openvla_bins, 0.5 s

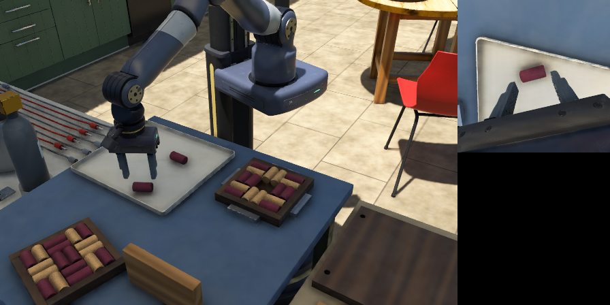R -217 50 1071, 4 83 56, -100 -1 10, 58. Base. Camera 692, -3 -83 -56

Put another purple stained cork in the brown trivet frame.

130 140 136 128 128 128 135 128 128 128
